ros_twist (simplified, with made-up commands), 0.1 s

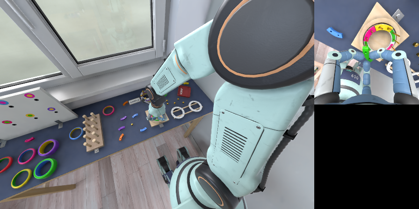R 311 71 63, -1 0 -100, 10 -99 0, 14, tips 0 -15 132, 15 6 132, -12 7 132. Base. Camera 43 183 640, 51 -22 -83, -39 -92 0

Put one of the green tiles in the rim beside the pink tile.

twist: {linear: {x: 0.001, y: -0.001, z: -0.024}, angular: {x: 0.00, y: 0.00, z: -0.03}}
gripper: {position: 0.000}
thumb: {thumb_x: 0.000, thumb_y: 0.000, thumb_z: 0.000}
index: {index_x: 0.000, index_y: 0.000, index_z: 0.000}
middle: {middle_x: 0.000, middle_y: 0.000, middle_z: 0.000}
cmd_vel: {linear: {x: 0.000, y: 0.000}, angular: {z: 0.00}}
